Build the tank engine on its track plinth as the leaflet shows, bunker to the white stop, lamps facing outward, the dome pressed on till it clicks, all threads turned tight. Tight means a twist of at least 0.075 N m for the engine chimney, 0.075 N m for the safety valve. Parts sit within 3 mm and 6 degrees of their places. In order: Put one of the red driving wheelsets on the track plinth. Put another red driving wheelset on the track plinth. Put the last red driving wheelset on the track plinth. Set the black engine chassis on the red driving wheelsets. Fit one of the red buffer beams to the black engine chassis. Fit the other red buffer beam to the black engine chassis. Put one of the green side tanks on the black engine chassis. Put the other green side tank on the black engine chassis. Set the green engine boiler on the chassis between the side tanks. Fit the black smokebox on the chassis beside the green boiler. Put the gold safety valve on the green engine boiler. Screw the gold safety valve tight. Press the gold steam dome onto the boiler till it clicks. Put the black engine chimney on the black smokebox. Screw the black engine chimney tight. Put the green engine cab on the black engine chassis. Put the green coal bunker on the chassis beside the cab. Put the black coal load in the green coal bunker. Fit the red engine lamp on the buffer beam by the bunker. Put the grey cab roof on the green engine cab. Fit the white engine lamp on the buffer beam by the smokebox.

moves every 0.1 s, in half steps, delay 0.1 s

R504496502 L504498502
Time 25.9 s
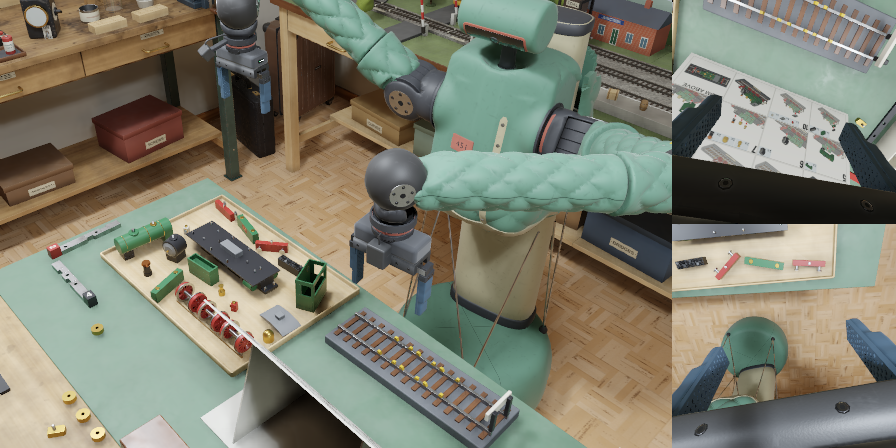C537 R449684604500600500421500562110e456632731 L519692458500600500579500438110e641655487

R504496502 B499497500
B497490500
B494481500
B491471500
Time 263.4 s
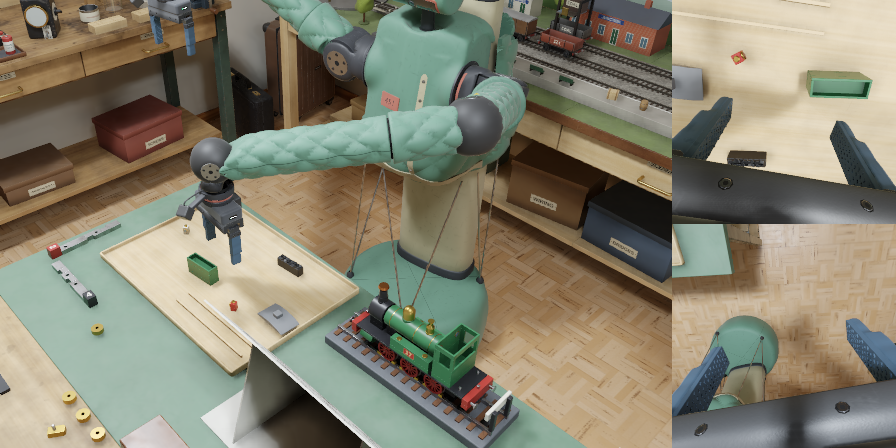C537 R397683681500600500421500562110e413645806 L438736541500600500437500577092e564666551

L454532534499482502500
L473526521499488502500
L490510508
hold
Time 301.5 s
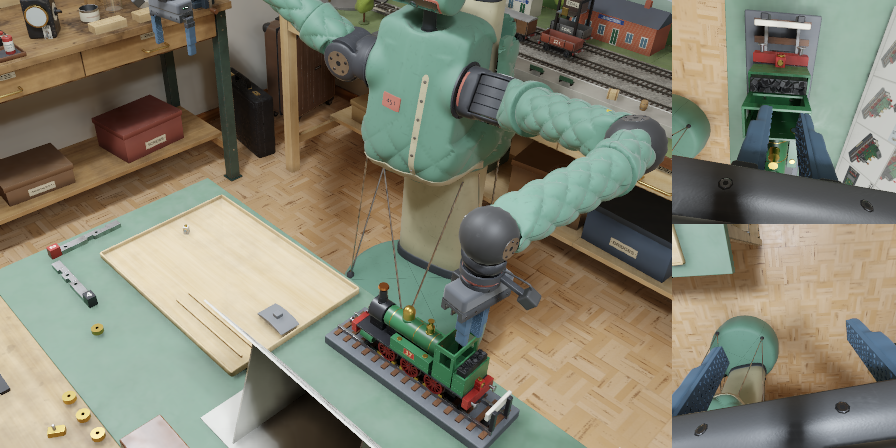C537 R398683681500600500421500562110e413646806 L551714458498600501417499445023e644673545

L401488567500552500500e445490490
L400500569500554500500e441494489
L404512566500552500500e440500488
L401518567500550500500e437502489
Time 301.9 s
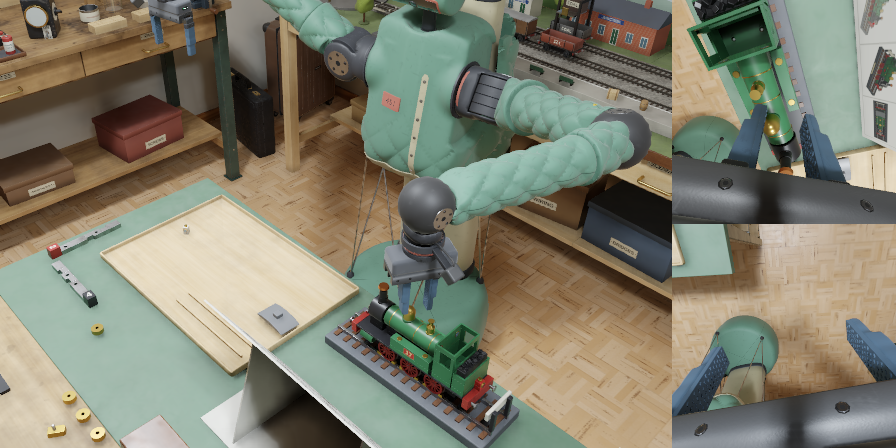C537 R398683681500600500421500562110e413646806 L530712473500600502402500480032e635669544

L401526567499550502500e433506487
L405530564499550502500
L407536563500550500500
L407538563500548500500
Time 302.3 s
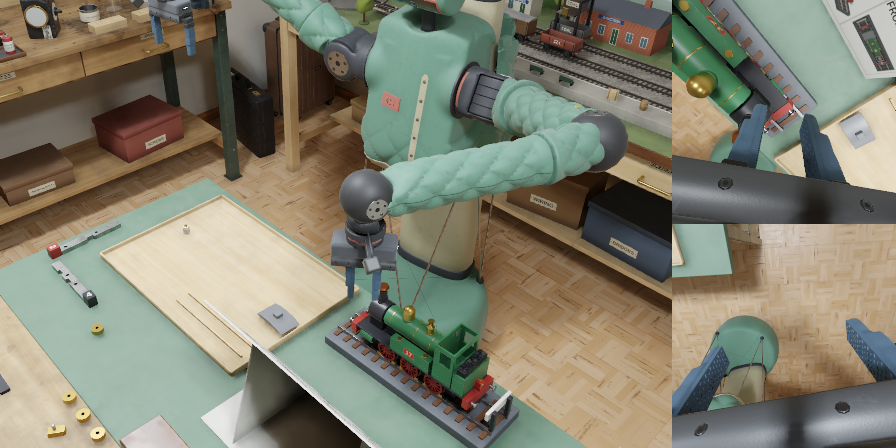C537 R398683681500600500421500562110e413646806 L508719487500600501402500519032e624669543

L410544562499548502500
L407550563499548502500e425520492
L413556561499546502500e420522492
L413560559499546502500e417528493
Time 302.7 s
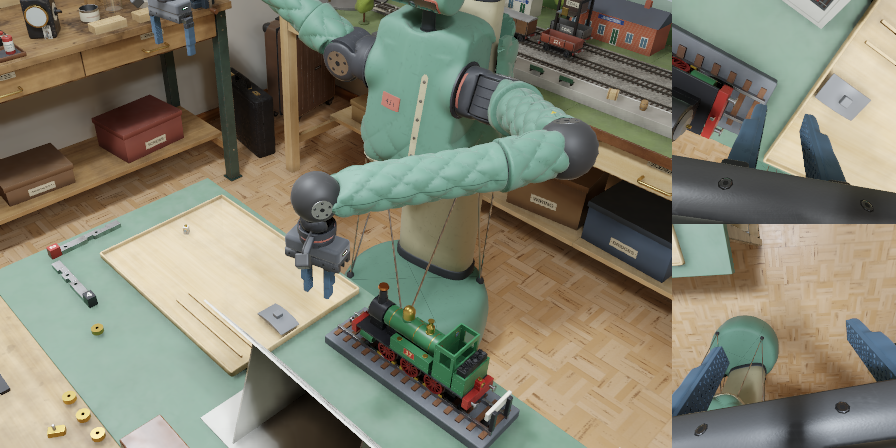C537 R398683681500600500421500562110e413646806 L488729501501600500415501553032e610672541

L427562550499540502500e424532494
L436566543501534503500
L461554528502522501500
L482540516500512500500
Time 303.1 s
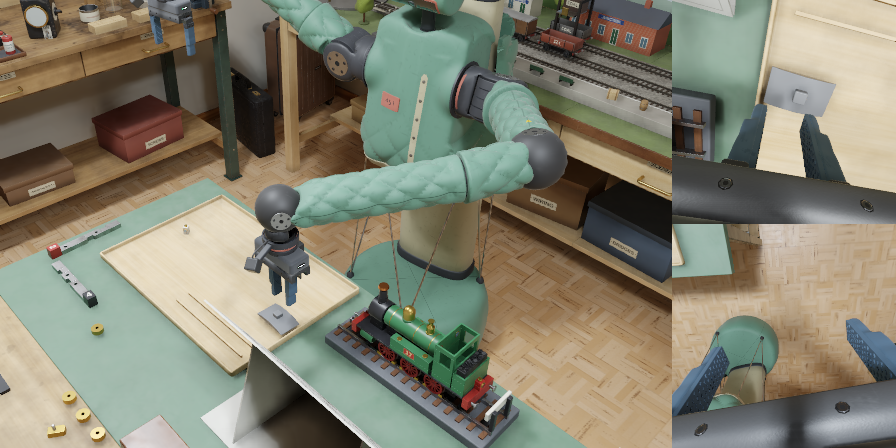C537 R397683681500600500421500562110e413646806 L472744511500600500433500574032e596677540

L495518506
hold
L502496501
hold
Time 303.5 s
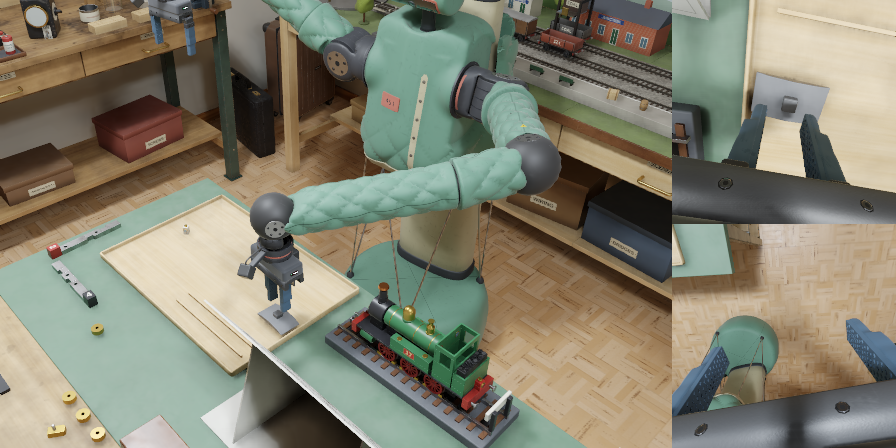C537 R398683681500600500421500562110e413646806 L470748512501600500436500577032e594680539

hold
hold
L505498498
hold
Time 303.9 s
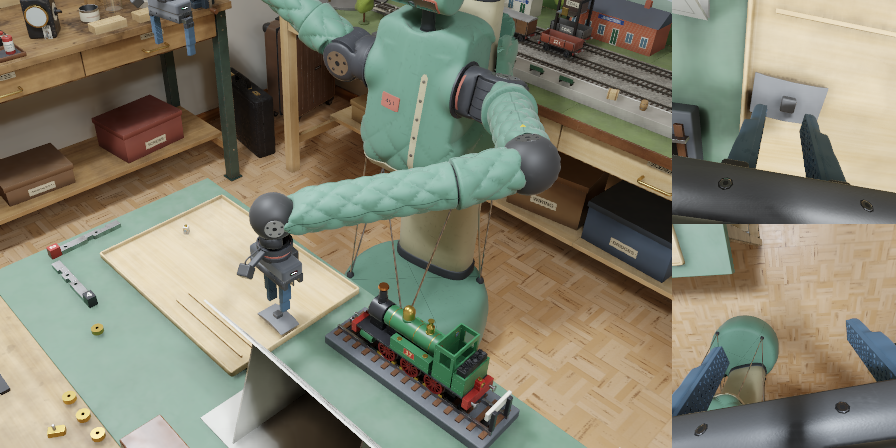C537 R397683681500600500421500562110e413646806 L470748512500600500436500576032e593680539

L505498498
hold
hold
hold
L498514505
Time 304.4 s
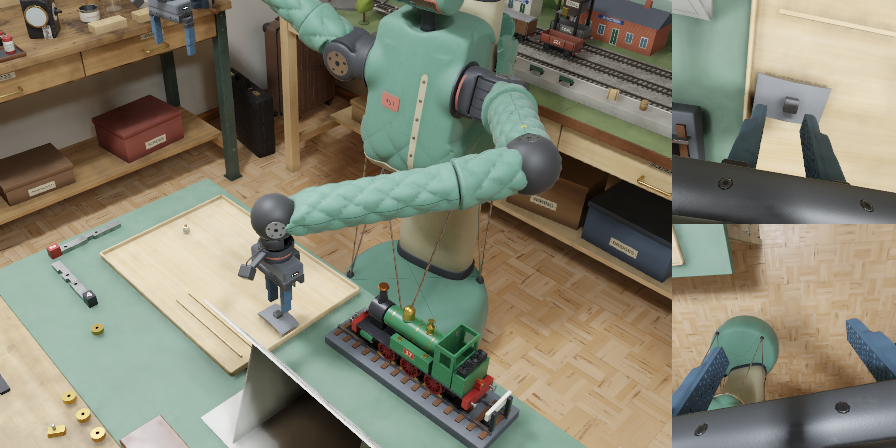C537 R398683681500600500421500562110e413646806 L471748512500600500436500576032e594680539

L495532511499498502500
L496538509
L501532503500500500468
L502520501
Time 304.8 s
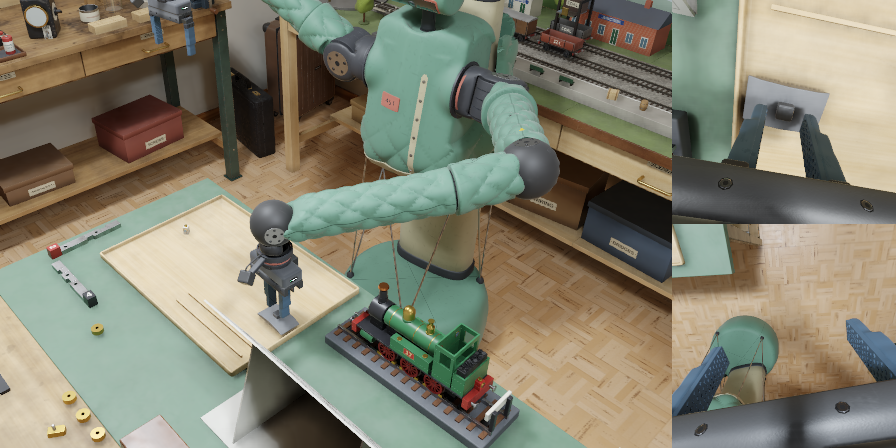C537 R397683681500600500421500562110e413646806 L469754513500600500435500576032e593683539

hold
hold
hold
hold
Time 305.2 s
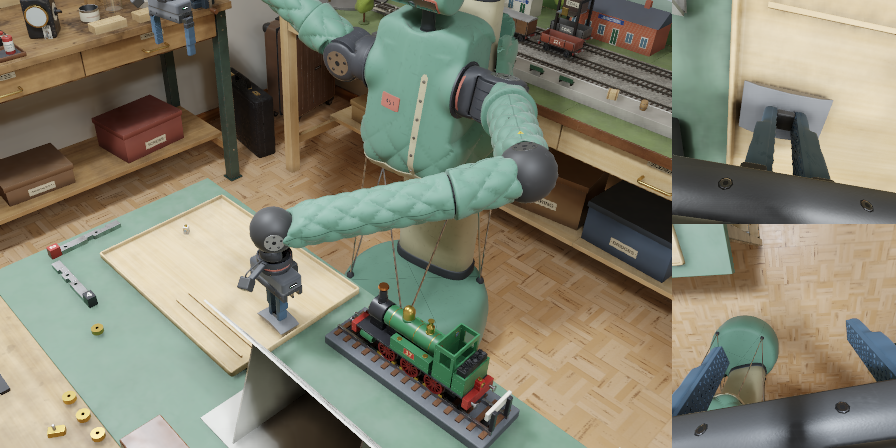C537 R398683681500600500421500562110e413646806 L469757513500600500435500576015e593684538

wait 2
L504476500
L504452500
L511420496500504500500e498470508
L522402490500510500500e503466508
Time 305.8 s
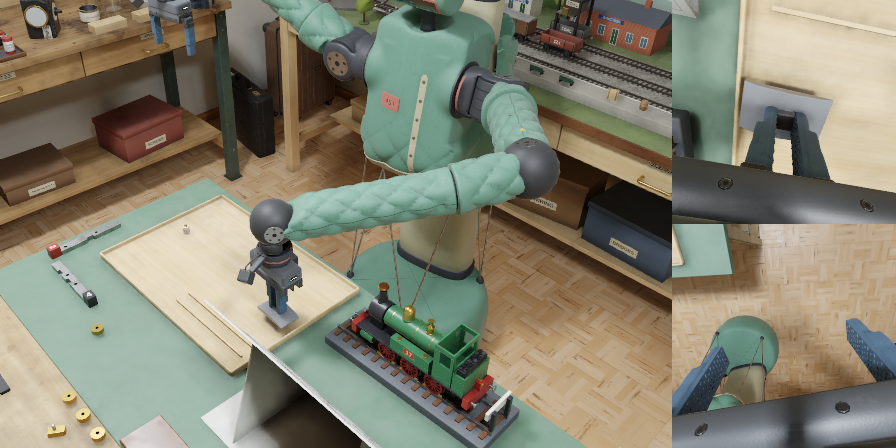C537 R398683681500600500421500562110e413646806 L470750513500600500435500576015e593682539

L539388478500520500500e518464508
L557396467502528501500e531474505
L574406454502536501500
L585416449500542500500
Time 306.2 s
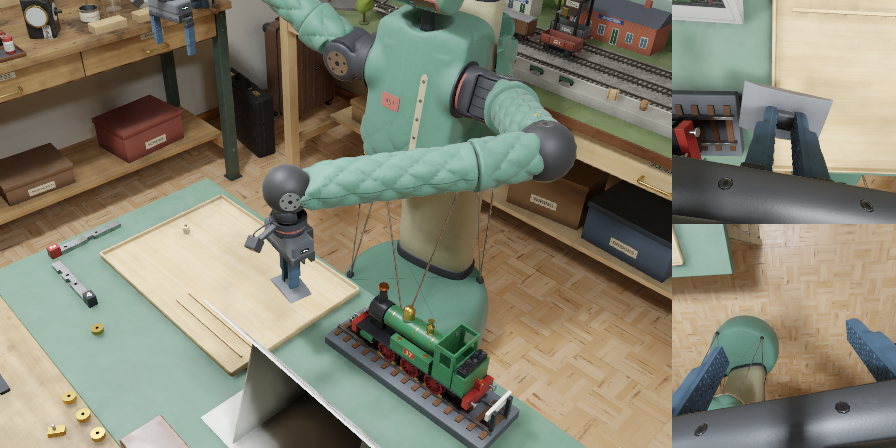C537 R398683681500600500421500562110e413646806 L479728507499600500449500586015e600674541

L590432447500546500500
L594440444500548500500
L596450443500550500500e548500502
L596458443498550499500
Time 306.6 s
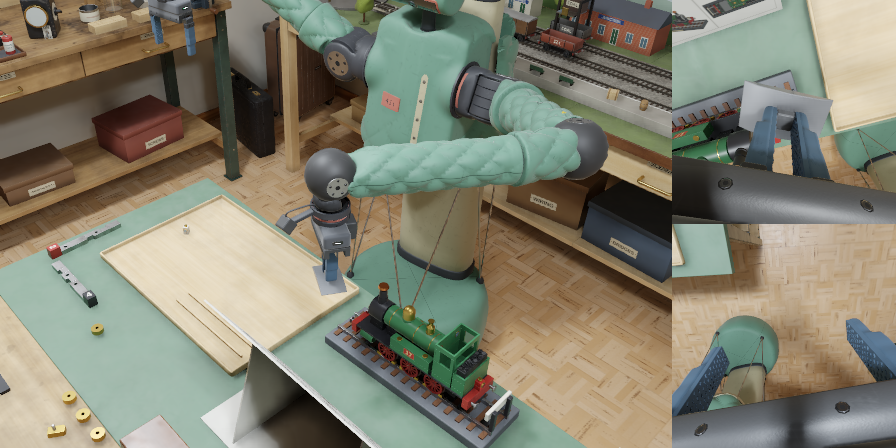C537 R398683681500600500421500562110e413646806 L496715497499600500478500597015e615672541

L602464441498552499500
L604470440500554500500
L600480440501552498500e539512502
L602484436500552500500e540510505
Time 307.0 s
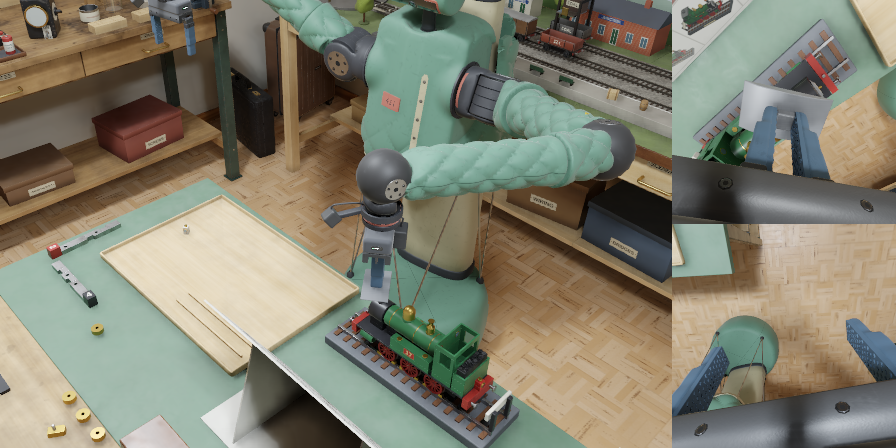C537 R398683681500600500421500562110e413646806 L519707482499600500522500598015e628673542

L602492441500554500500
L602500441498554499500
L594512444498548499500
L578524454500540500500
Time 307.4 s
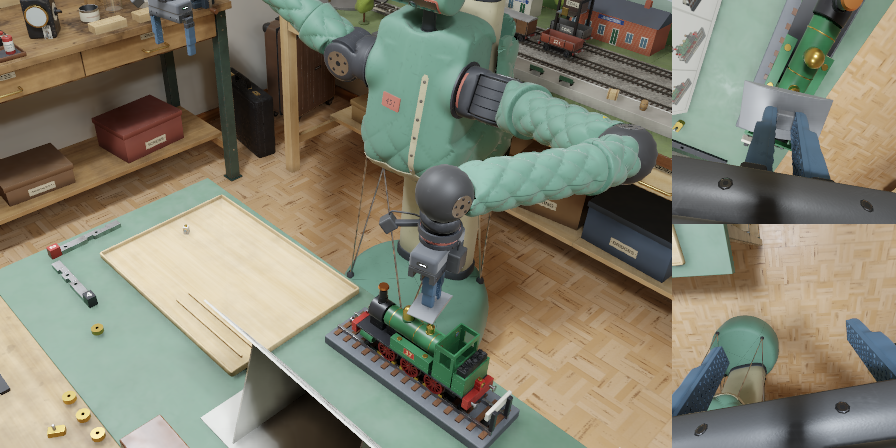C537 R398683681500600500421500562110e413646806 L541707468499600500557500582015e639677543

L556532468500530500500
L529530485498516499500
L511516496
hold
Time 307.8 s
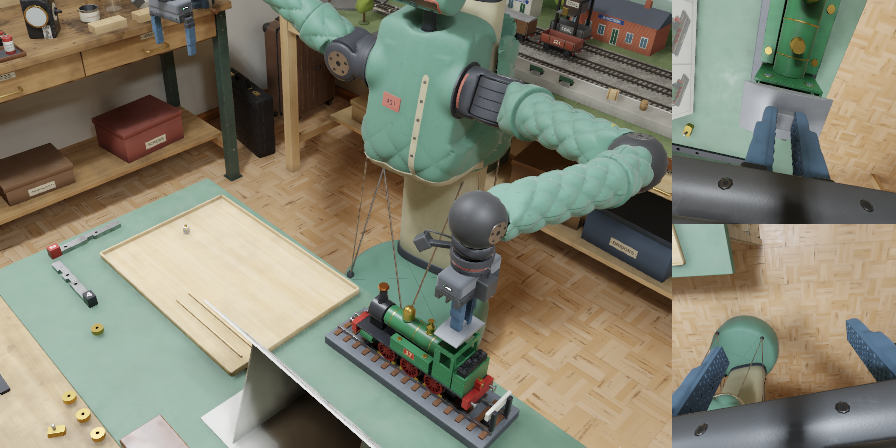C537 R398683681500600500421500562110e413646806 L551714462500600500571500570015e646682543

L498496504500500500500
hold
L501498503
hold
hold
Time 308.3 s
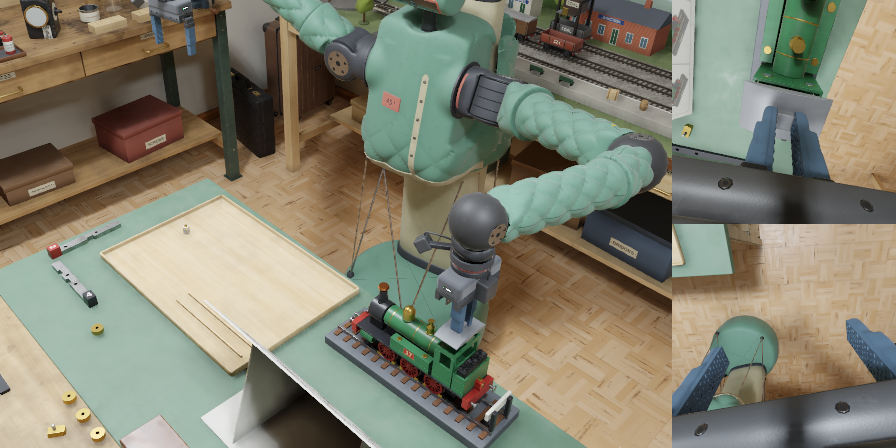C537 R398683681500600500421500562110e413646806 L551714462500600500571500570015e646682543

L498496504
hold
L500496504
hold
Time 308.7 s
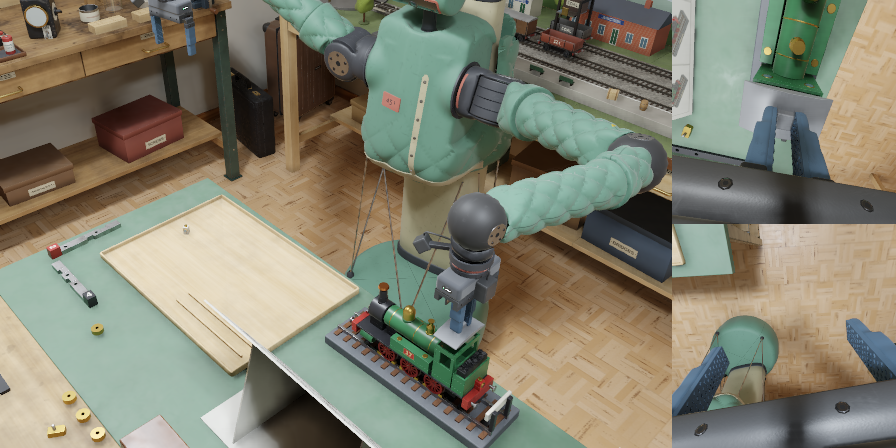C537 R398683681500600500421500562110e413646806 L551714462500600500571500570015e646682543

hold
L501500503
L501504503
L502506501
L502508501e486498496
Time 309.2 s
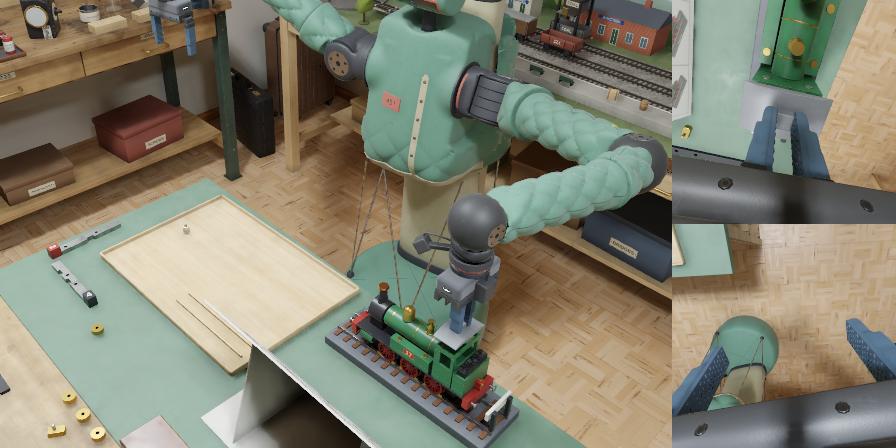C537 R398683681500600500421500562110e413646806 L551715462500600500571500570015e646682543

L501508503
L501506503
L501508503
L502508501
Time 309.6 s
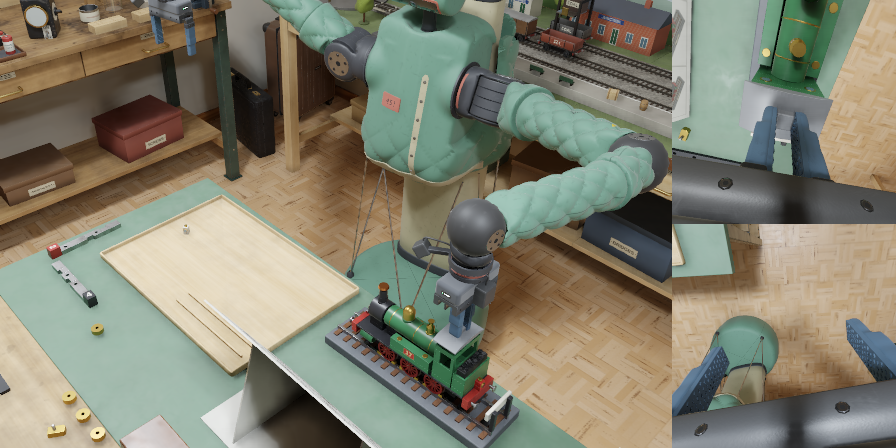C537 R398683681500600500421500562110e413646806 L551717462500600500571500570015e647682543

L502508501
L501508503
L501504503
L501496503
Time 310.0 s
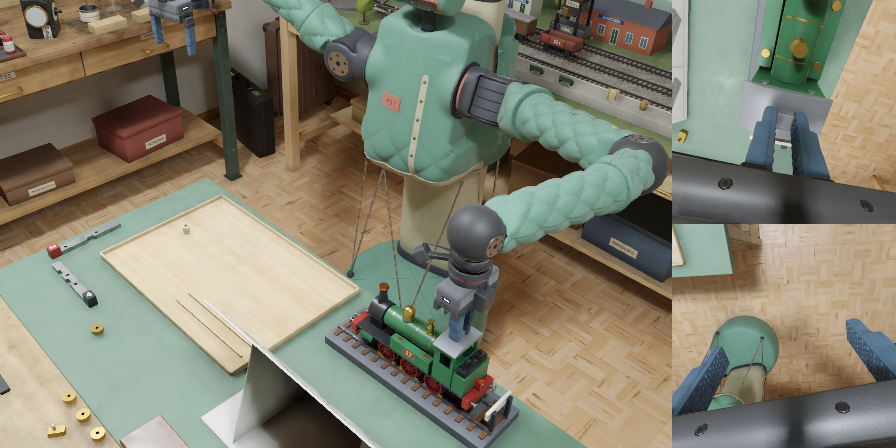C537 R398683681500600500421500562110e413646806 L551719462500600500571500570015e647683543

hold
hold
hold
hold
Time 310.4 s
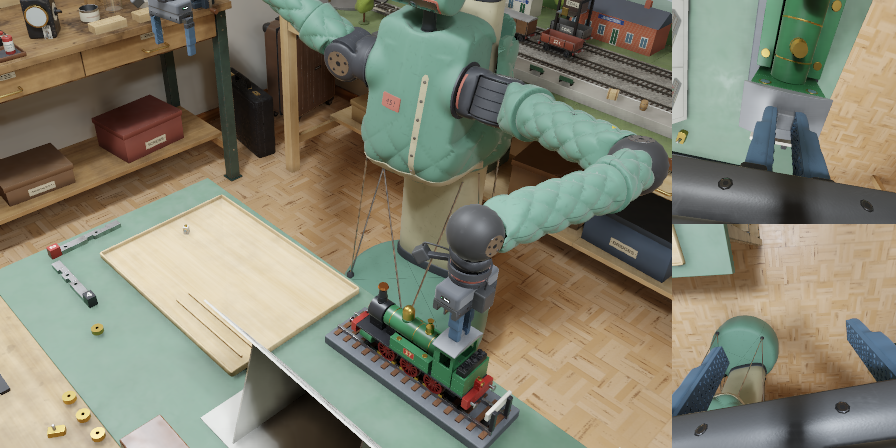C537 R398683681500600500421500562110e413646806 L551719462500600500571500570015e647683543

hold
L502496501500500500512
hold
L501496503
hold
